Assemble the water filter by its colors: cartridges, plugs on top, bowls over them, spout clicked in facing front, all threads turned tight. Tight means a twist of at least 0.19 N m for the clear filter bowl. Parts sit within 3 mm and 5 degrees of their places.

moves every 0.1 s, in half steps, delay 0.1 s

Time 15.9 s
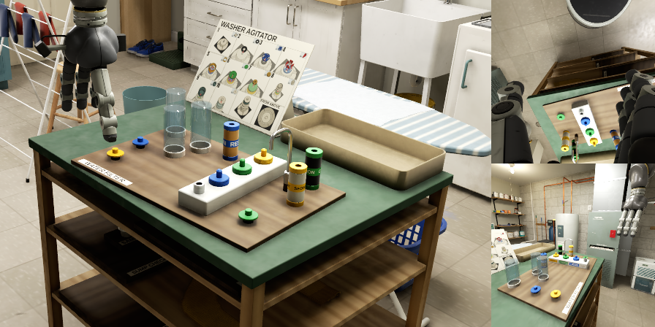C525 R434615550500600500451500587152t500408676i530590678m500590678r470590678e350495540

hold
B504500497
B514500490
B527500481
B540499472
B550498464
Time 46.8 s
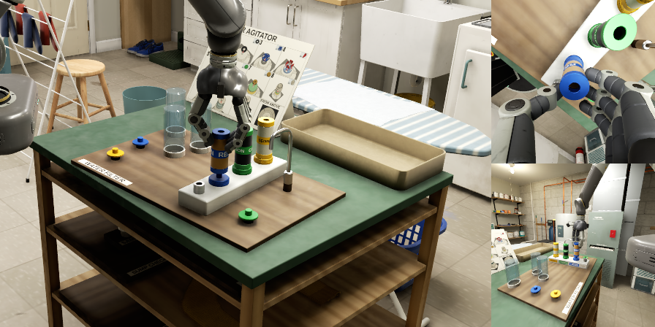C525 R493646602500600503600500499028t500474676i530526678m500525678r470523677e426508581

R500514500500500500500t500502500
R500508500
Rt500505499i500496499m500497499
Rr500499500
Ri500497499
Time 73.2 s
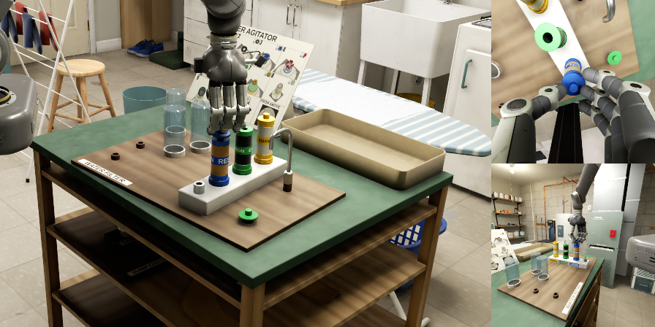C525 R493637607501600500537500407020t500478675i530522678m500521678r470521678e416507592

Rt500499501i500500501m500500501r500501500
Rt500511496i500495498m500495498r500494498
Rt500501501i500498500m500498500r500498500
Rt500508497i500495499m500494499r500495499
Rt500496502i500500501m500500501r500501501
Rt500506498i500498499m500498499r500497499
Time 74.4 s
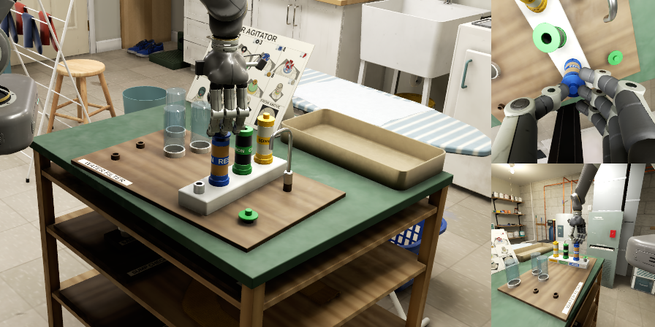C525 R493639607500600499537499407013t500482675i530517678m500517678r470517678e418508593

R500526500
R500530500t500498501
R500528498m500499501
R500526498
R500526498
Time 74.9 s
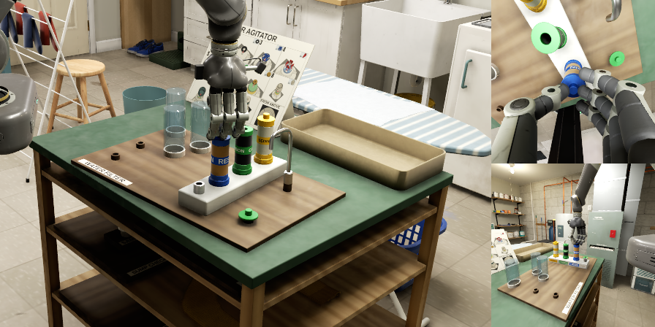C525 R493641607500600500537500407012t500482675i530517678m500517678r470517678e419509593

Rt500497502
hold
Rt500495502i500502500m500502501r500502500
R500516498
R500502498t500491502i500505500m500506501r500505500
R501476496t500480502i500512500m500516501r500513500
R505450489t500478501i500517500m500525501r500518500
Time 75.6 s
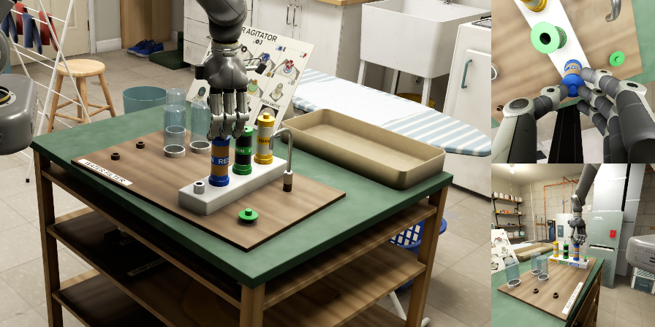C525 R493641607499600500537500407016t500479676i530519678m500518678r470519678e419509593

R509446479t500486500m500516500
R518462465t500494499m500507499r500508500
R530490450t500500499m500499499
R536516435
R537542429i500501500
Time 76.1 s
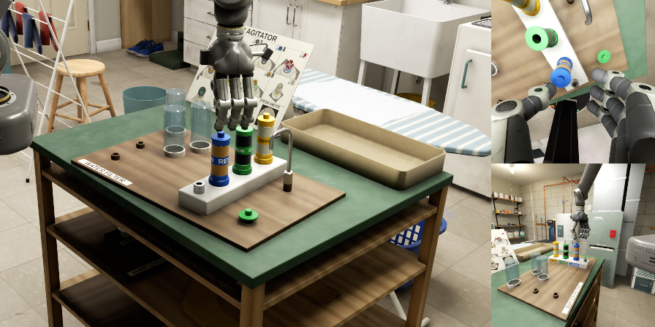C525 R498632597500600499537499407053t500461676i530536678m500537678r470536678e419507588

R537560429
R534576437
R527586448
R519592463
R513592476
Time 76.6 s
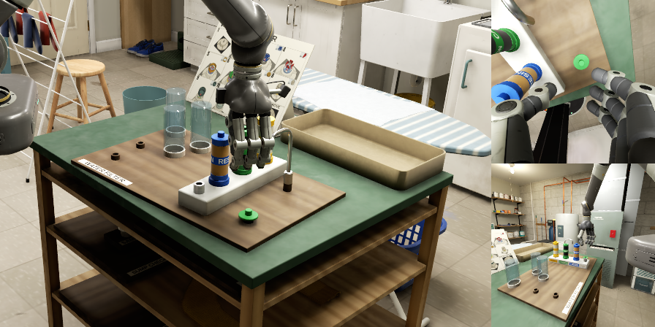C525 R507651580499600499537500407052t500461676i530536678m500537678r470536678e436518586

R506580487
R501566494
R500544498
R500526500
R500512500
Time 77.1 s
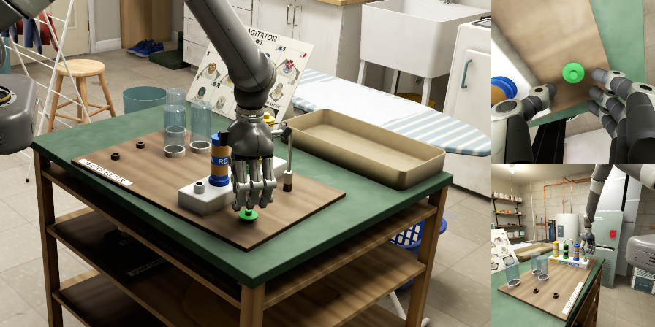C525 R509669578499600499537500407052t500461676i530536678m500537678r470536678e444526586

hold
hold
hold
R500504502502498500500
R500512502
R500524500
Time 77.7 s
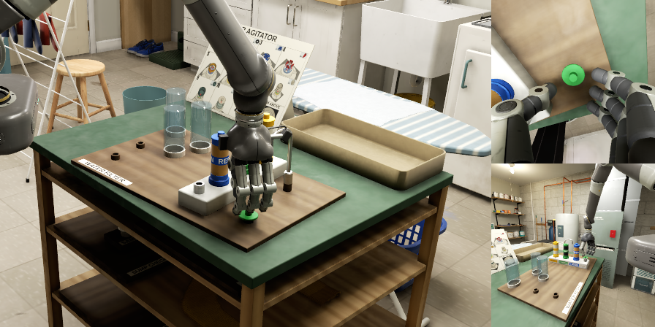C525 R509670578500600500537500407052t500461676i530536678m500537678r470536678e445527585

R498532500
R498534500
R500528500500500498500
R500520500
R500510500
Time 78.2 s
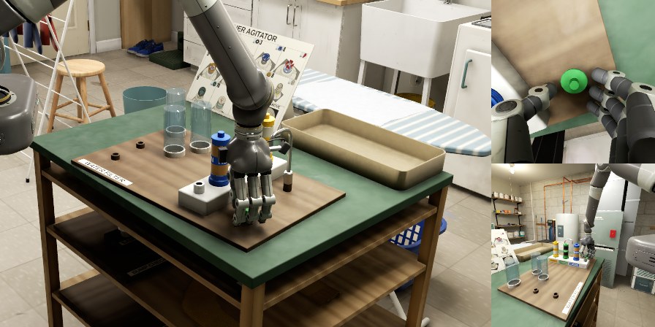C525 R508678578500600500538500407052t500461676i530536678m500537678r470536678e449531586

R500504500
hold
hold
Rt500505500i500496500m500496500r500496500
Ri500495500m500490500r500495500
Rt500505500i500495500m500495500r500495500
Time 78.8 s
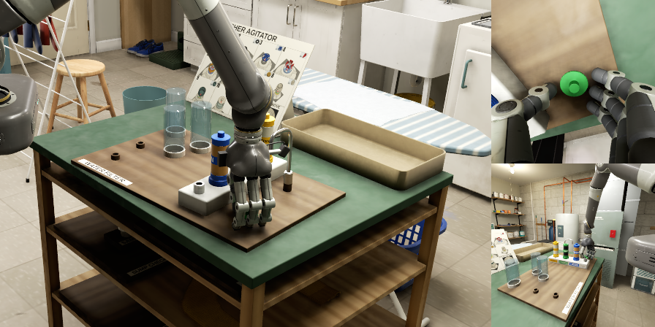C525 R509679578500600500538500407049t500463676i530535678m500535678r470535678e449532586

Rt500505500i500495500m500495500r500495500
Rt500505500i500495500m500497500r500495500
Rt500503499i500499500m500498500r500499500
Rt500507498i500497499m500496499r500497499
Rt500509497i500497499m500495499r500497499
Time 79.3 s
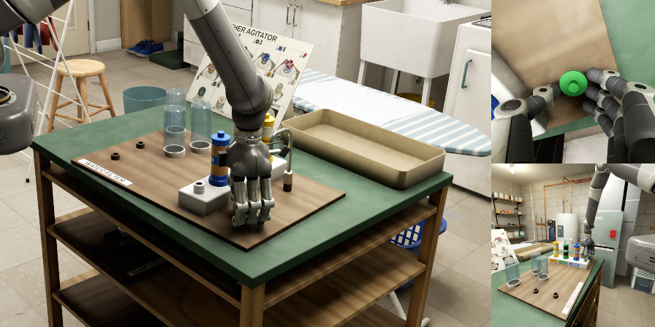C525 R509679578500600500538500407037t500469676i530529678m500529678r470529678e449532586

R500498500t500506498i500498499r500498499
R500488500t500507498i500496499m500493498r500497499
R500474500t500508498m500491498
R500450500t500509498i500495499r500497500
R500426500m500491498
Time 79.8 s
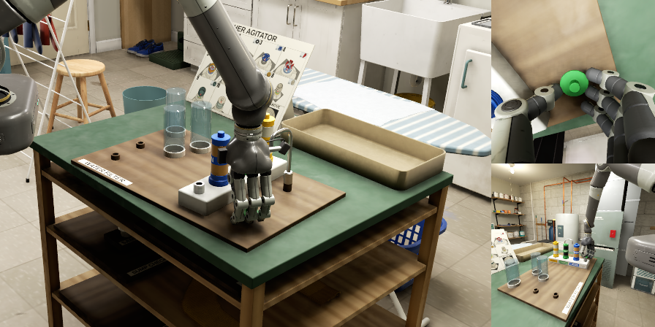C525 R508675578500600500538500407034t500472675i530527677m500529678r470525677e446528585

R500406500t500510498i500494499m500490498r500497500
R498396502t500511497m500489497
R498396518500494502500i500493498m500488497r500497499
R497402537500486502500t500510498i500494499m500490498r500499500
R496416561500478502500t500507498i500495499m500492498r500501500
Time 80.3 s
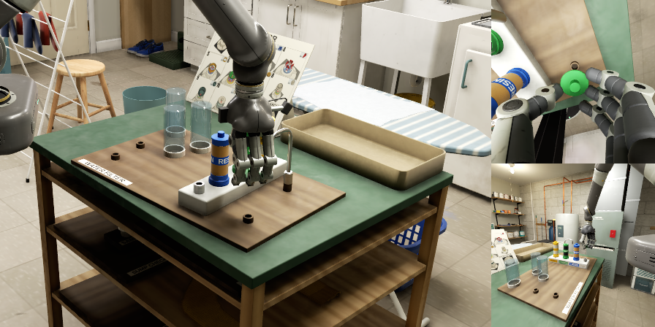C525 R508649581501600500540500409033t500472675i530527678m500529678r470521676e432514585

R493432582500472500500t500505499i500496500m500493499r500502501
R490452596500468500500t500503499i500497499m500494499r500503501
R491466602498466502500t500502500i500498500r500503501
R491476602498466502500t500501500m500495499r500503501
R491488598500468502500i500499500
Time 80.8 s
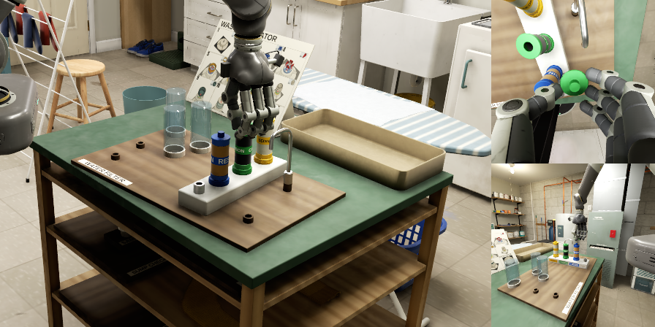C525 R506634605500600500565500424035t500471676i530527678m500529679r470524677e424511590

R492502580502472500500r500502500
R494514559502480500500t500502499m500496499
R496522535500488500500t500501499
R500522512
R500512502t500503499m500495499
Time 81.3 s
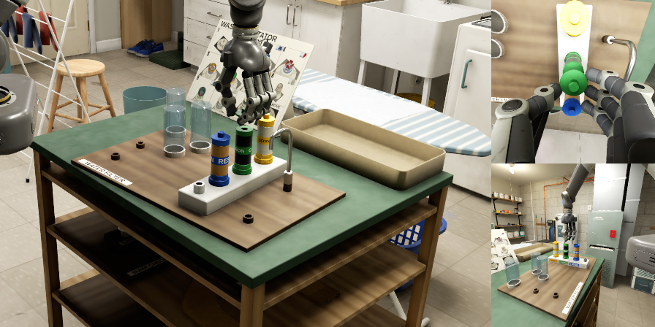C525 R504636621500600499578500438036t500469676i530527678m500528679r470526678e426514595

R500502498502500500500t500505499r500499500
Rt500507499i500497499m500494499r500498500
R500500500
Rt500505499
R502506500t500503499i500498499m500495498r500501500
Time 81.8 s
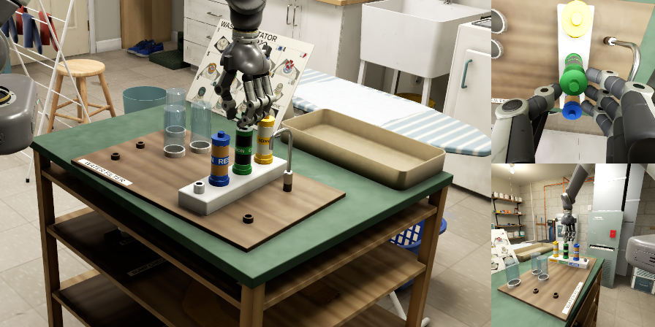C525 R504637621500600500578500438034t500471676i530527678m500528679r470525678e426514595

R502510500i500499499
R502514500t500502499
R502516502t500503499m500496499
R500516500i500499500
R500512500t500506499i500498500m500495499r500499500
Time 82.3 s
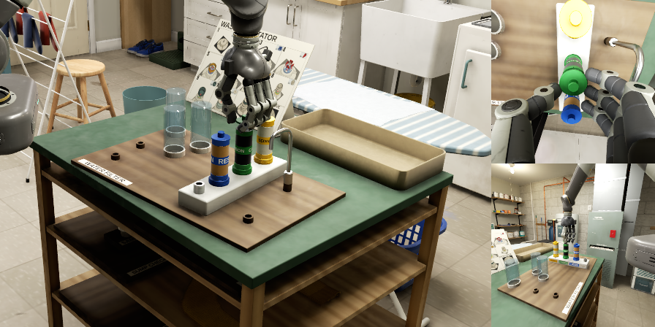C525 R505640621500600500578500438035t500470676i530527677m500528678r470526678e427515596

R500508500t500507499
R500504500m500494499
hold
Rt500504499m500496499
Rt500501500i500499500m500498500
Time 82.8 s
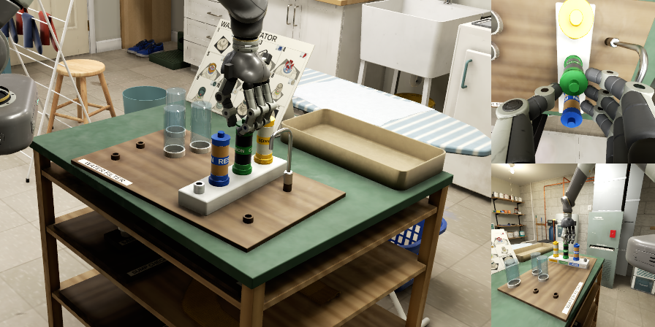C525 R505642622500600501578500438034t500471676i530527678m500528678r470525678e428516596

Rt500499500i500501500m500501500r500501500
Rt500498500i500502500m500502500r500503500
Rt500496500i500504500m500503500r500504500
Rt500495500i500505500m500504500r500505500
Ri500503500
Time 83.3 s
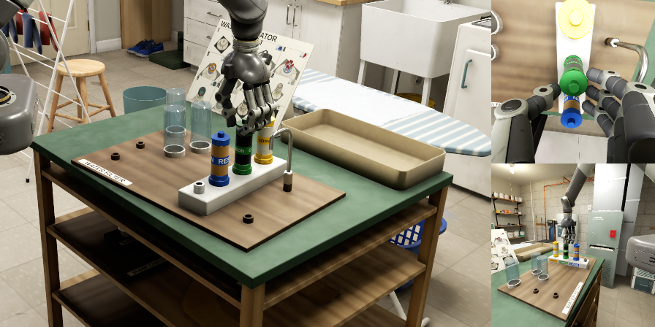C525 R505642622500600500578500438041t500467676i530530678m500531679r470528678e428516596

Ri500502500r500504500
Ri500501500
hold
hold
R500494500t500500499
R500486500r500501500
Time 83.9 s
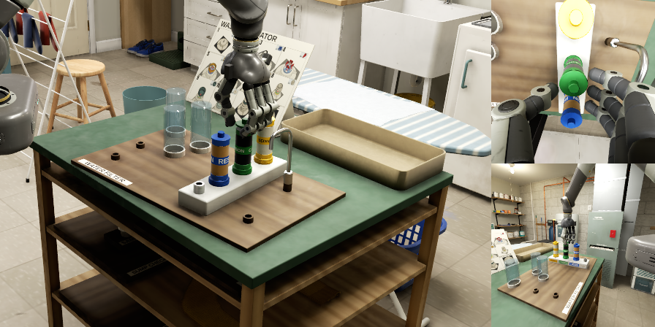C525 R505642622500600500578500438046t500464676i530532678m500533679r470532678e428516596

R503478504
R505476509t500504500i500496500m500494499r500497500
R510482513t500511500i500488500m500487499r500489500
R510492513t500511500
R505498507t500502500i500499500m500499500r500500501
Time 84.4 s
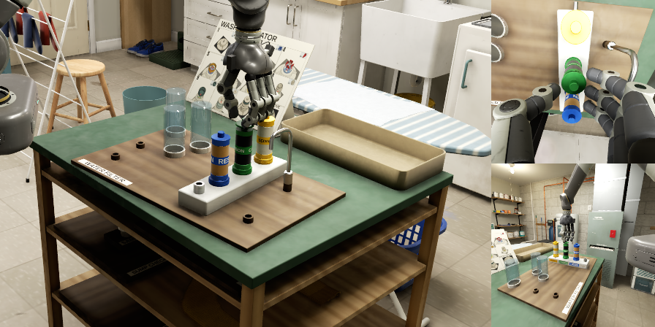C525 R506637624500600500578500438033t500470676i530526678m500526678r470527678e427515596

Rt500507498i500497499m500497499r500497499
Rt500501500i500499500m500501500r500500501
Rt500507498i500495499m500495499r500495499
Rt500511497i500493499m500493499r500493499
Rt500515495i500492498m500491498r500491497
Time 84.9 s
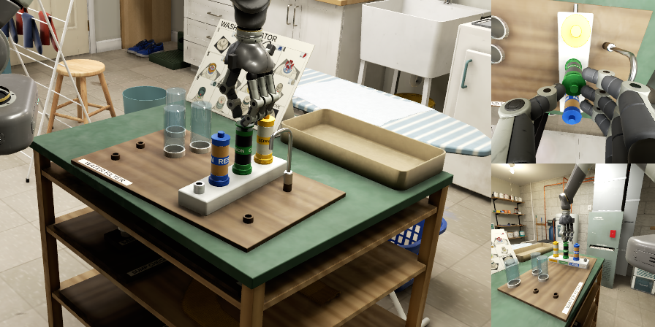C525 R507637624500600500578500438022t500477675i530521677m500522677r470523678e427516597

Rt500497502i500501501m500501501r500500501
Rt500496502i500502501m500502501r500501501
Rt500507498i500495499m500495499r500495499
Rt500523489i500486495m500486495r500487495
Rt500497502i500500501m500500501r500500501
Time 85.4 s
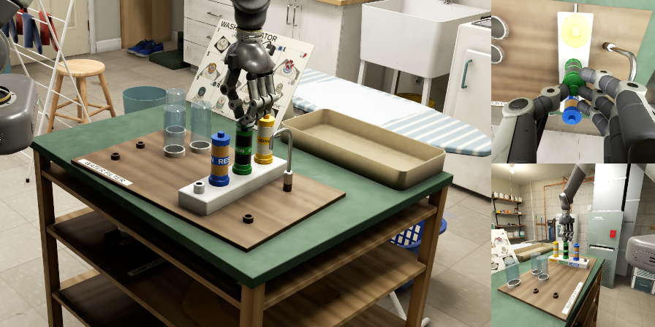C525 R507637624500600500578500438002t500489671i530513676m500514676r470514676e427516597

Rt500494503i500503501m500503501r500503501
R500502500t500493504i500504502m500502501r500504502
R502508500t500494503i500503501m500503501r500502501
R502512498i500502501
R500516498498500500500m500502502
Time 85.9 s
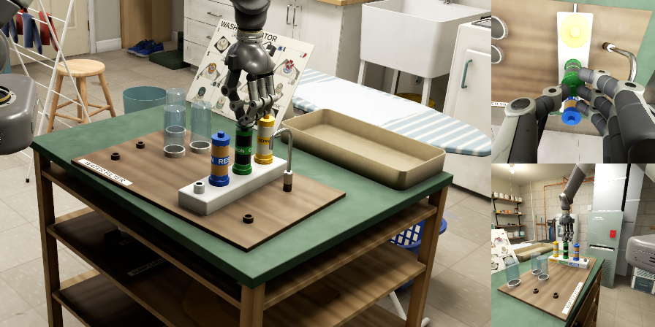C525 R507638624500600500578500438010t500483675i530515677m500516677r470516677e428516597

R500518498t500498501
R500520498
R500524498
R500528500t500499501
R500528500500500500500
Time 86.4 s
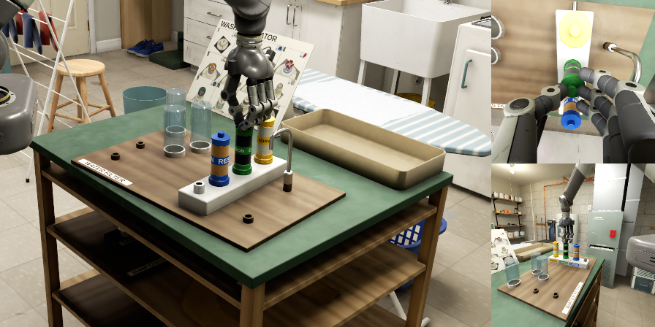C525 R507641624500600500578500438013t500481675i530517678m500517678r470517678e429517598

R500528498
hold
hold
R500516500t500496501i500502500m500503501r500502500
R500502500t500493501i500505500m500507501r500505500
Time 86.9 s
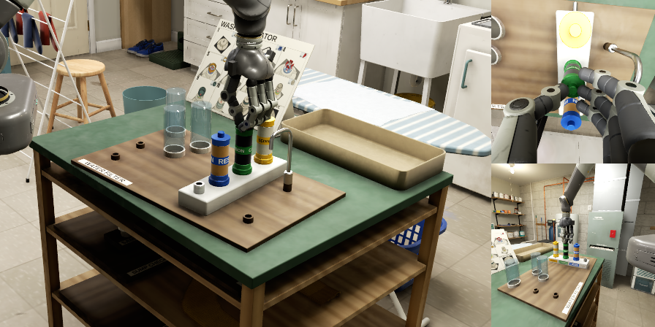C525 R507641624500600500578500438013t500481675i530517678m500517678r470517678e429518597

R498476502498496500500t500482501i500514500m500517501r500513500
R495448507500490498500t500475500i500521500m500527500r500520500
R488446520500478498500t500476500i500524500m500525499r500524500
R478466535500460500500t500484499m500515499
R471492554500440502500t500492500m500506500r500510500
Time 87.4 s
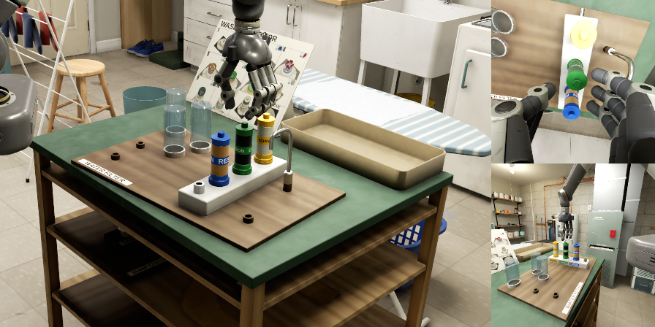C525 R504631628501600500588499453067t500455676i530542678m500545678r470542678e425513596

R462508565500424500500t500497500m500501500
R459516572500416500500
R457518574500414500500
R458520576500414500500
R458518576500414500500
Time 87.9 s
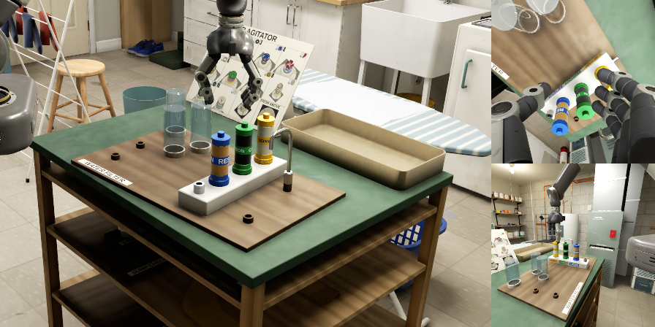C525 R493635648500600500596500529071t500452676i530545678m500546678r470545678e424515598

R457518574500414500500
R457518574500416500500
R457518572500416500500
R461516570502420500500
R465516559502432502500
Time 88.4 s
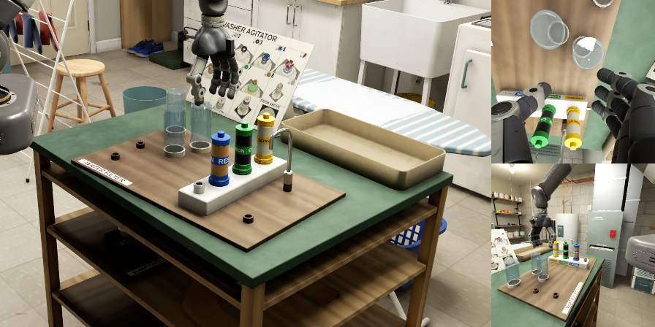C525 R482640668501600500545500589071t500452676i530545678m500546678r470545678e427520604

R474512548500444500500
R482508533500462500500
R488504520502478500500
R495502507502490500500
hold
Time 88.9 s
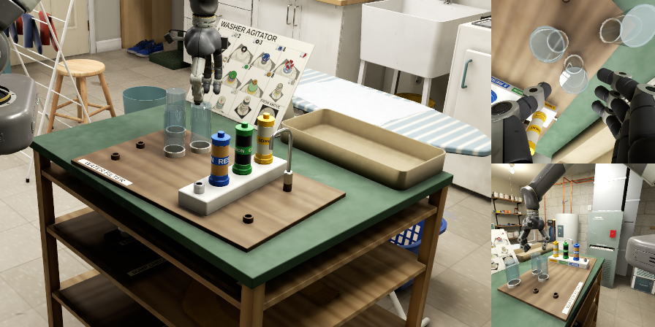C525 R477642676500600500514499599071t500452676i530545678m500546678r470545678e428522607

R500500500
hold
R500500500
R498506500
R498512500498502502500
R498522500
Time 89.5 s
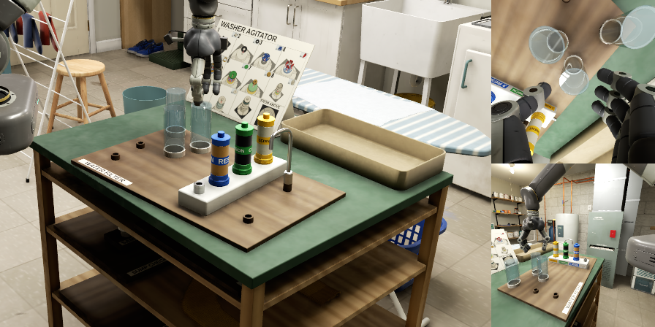C525 R477643676500600500515500599071t500452676i530545678m500546678r470545678e428523607

R500530500
R500530500
R500526500
R500518500
R500510498
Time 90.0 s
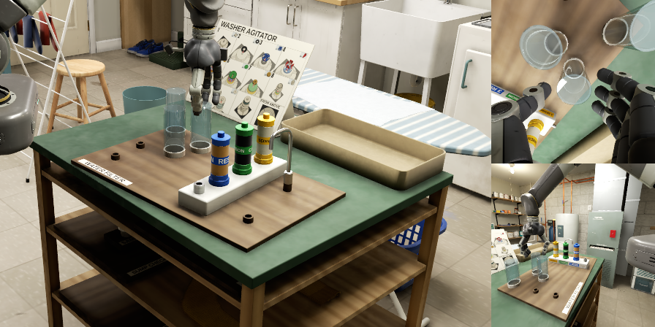C525 R477650677499600500515500599071t500452676i530545678m500546678r470545678e430526609

R500504498
hold
hold
Rt500508500i500492500m500492500r500492500
Rt500512500i500488500m500488500r500488500
Rt500512500i500488500m500488500r500488500
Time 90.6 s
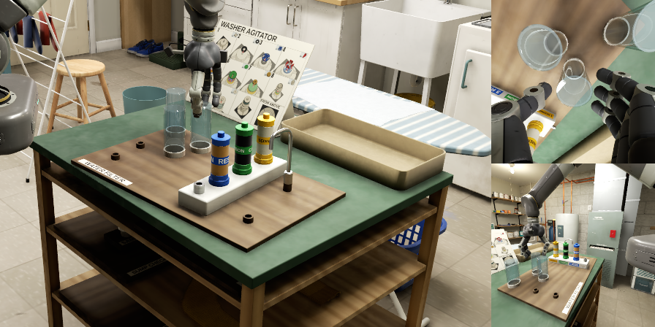C525 R477651677499600500515500599064t500455676i530542678m500543678r470542678e430527609

Rt500512500i500489500m500488500r500489500
Rt500503499i500501500m500498499r500501500
Rt500510497i500500499m500494498r500499499
Rt500517494i500497498m500489497r500497498
Rm500488497
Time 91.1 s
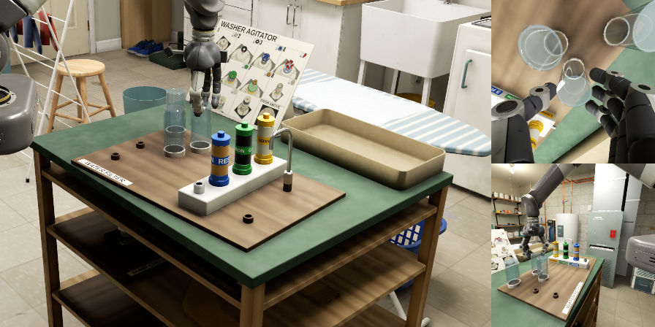C525 R477651676499600500515500599054t500463676i530533677m500540678r470533678e430527609

R500494500t500517496i500492499m500482497r500492499
R500484500m500479496
R502466498500498500500m500478496r500494499
R505444495500494500500t500516496m500478496r500494499
R518426486500484500500r500495499
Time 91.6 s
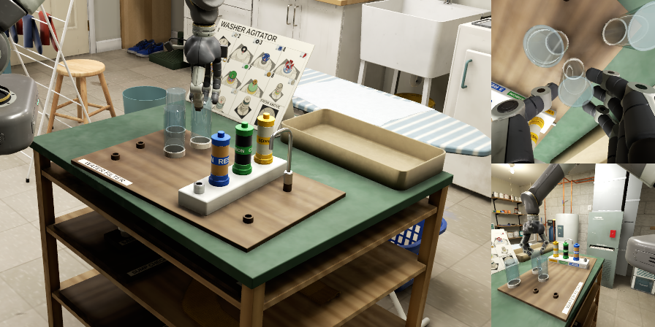C525 R477646676499600500514500599052t500465675i530527677m500541678r470528677e430525608

R533420474502468500500
R547422462502454500500
R557428454500448500500
R560434452500444500500
R562440451500440500500
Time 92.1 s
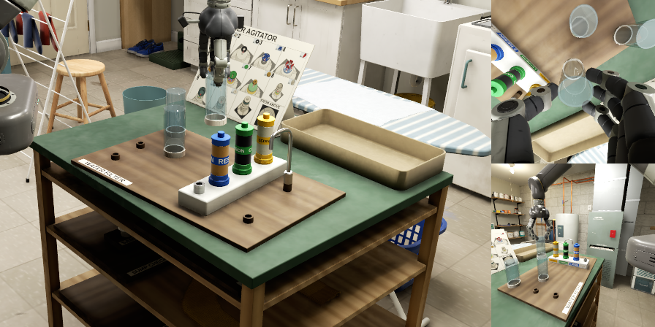C525 R488625667500600501476499597052t500465675i530527677m500541679r470528677e430518598

R564444449500438500500
R564446449500438502500
R566446449502438502500
R566448447502436500500
R564452447500436500500
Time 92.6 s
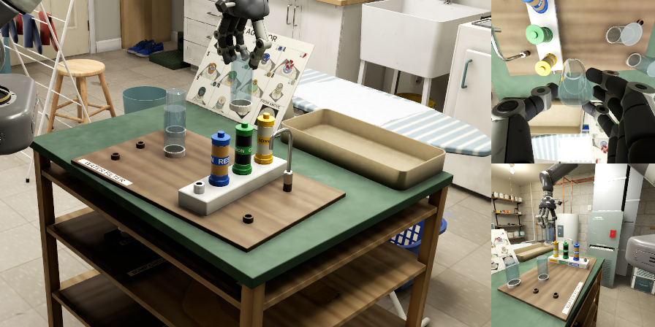C525 R506610653499600502426497567052t500465675i530527677m500541679r470528677e436518587

R560462452500440502500
R553476461500450502500
R542494468500460500500
R525506479500474500500
R513514488500486500500
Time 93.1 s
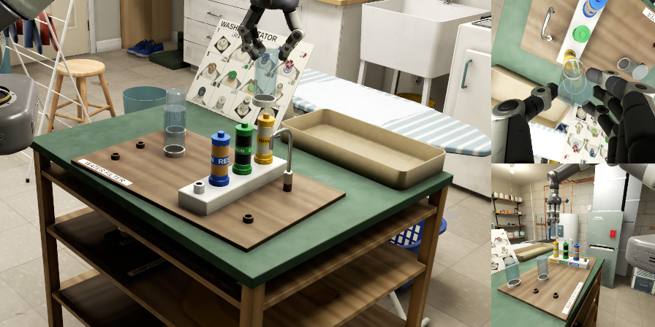C525 R520604642497600502403496525052t500465675i530527677m500541679r470528677e443524582

R504514497
hold
R500500500500500498500
hold
hold
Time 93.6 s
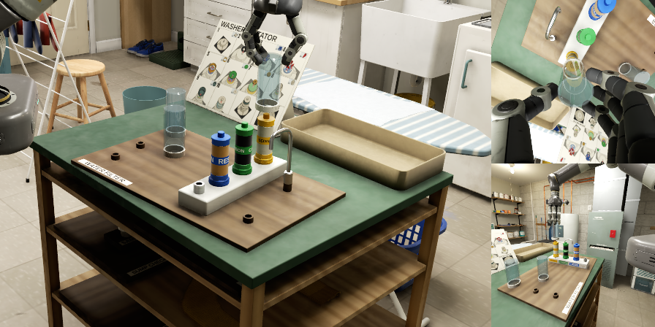C525 R521606641497600502402497522052t500465675i530527677m500541679r470528677e444525582

R500506500498500500500
R500514500496500501500
R498530502
R500544500
R500560498
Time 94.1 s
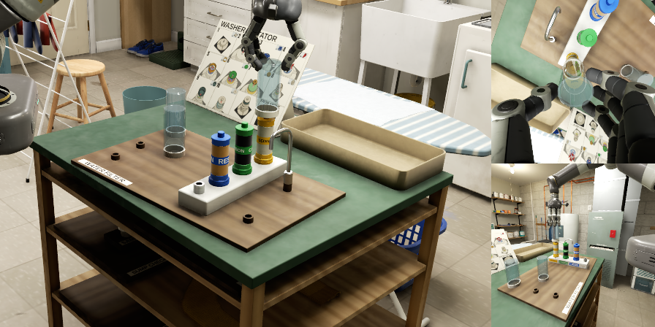C525 R521611641497600500402497522052t500465675i530527677m500541679r470528677e445526583

R500570500
R498572500
R500568500
R500562500
R500554500
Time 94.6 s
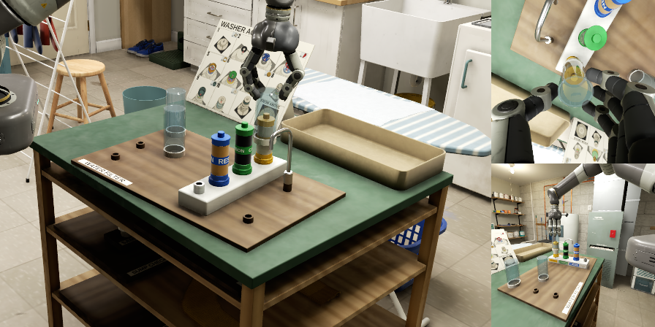C525 R521630641497600500402497522052t500465675i530527677m500541679r470528677e449531583

R500542500
R500530498
R500520498
R500514500
hold
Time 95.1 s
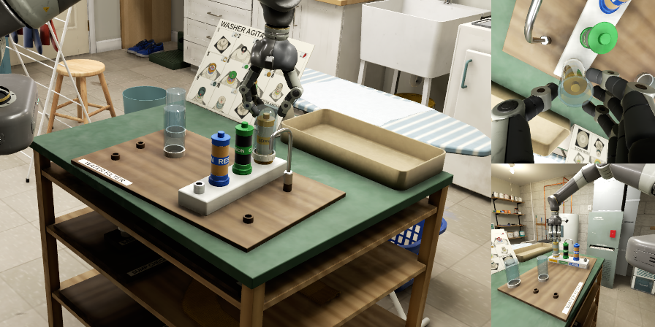C525 R521639641497600500402497522052t500466675i530527677m500541679r470528677e452535583

R500502500
hold
Rt500516496i500496498m500478495
R500502500500504500500
R500502500500518500500
R500500498500534500500
R500500498498562500500
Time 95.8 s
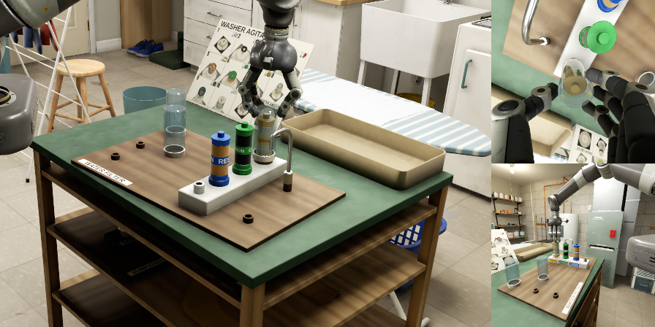C525 R521639641497600500405497531052t500466675i530527676m500541679r470527677e451534583

R500502498498588500500
R500502498500598500500
R497500496500600500500
R498502498500602500500
R498502500500602500500
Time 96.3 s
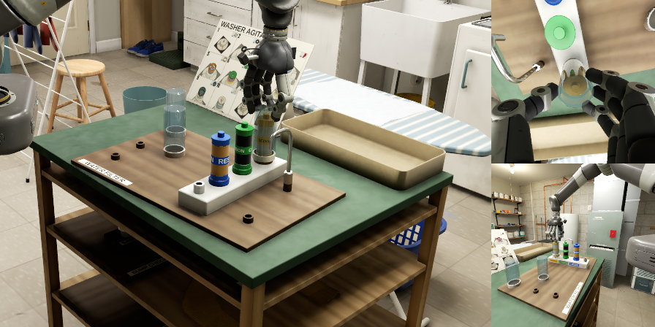C525 R521639640498600502460497592052t500465675i530527676m500541679r470527677e448531587

R496500501500602500500
R498502502500602500500
R498502502500600500500
R498502502500600500500
R498502502500602500500
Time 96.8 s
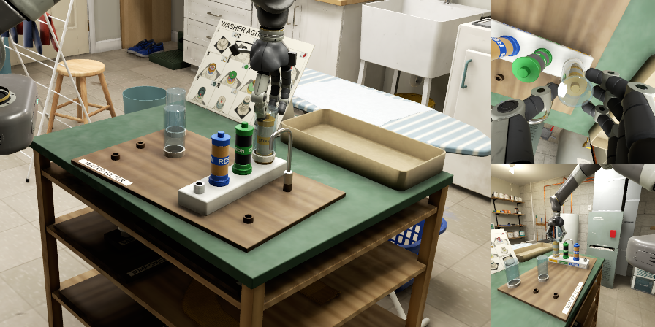C525 R520639641500600503553498585052t500465675i530527676m500540678r470527677e442528593

R501502504500604500500
R501502504502604500500
R501502504502606498500
R503502504500606498500
R503502504500606500500
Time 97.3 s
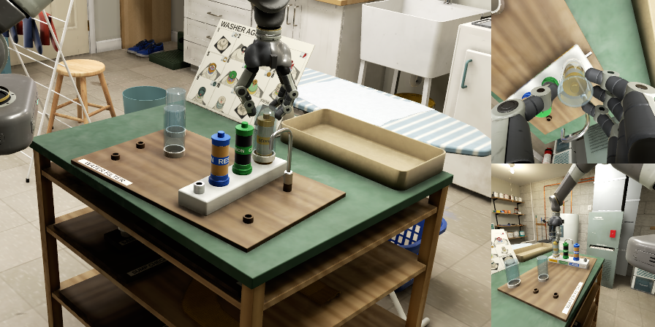C525 R519640641503600502599497512052t500465675i530527676m500540678r470527677e438527600

R504502501500606500500i500498500
R504502501500606500500
R504502501500608498500
R504502501498610498500
R504502499498612500500
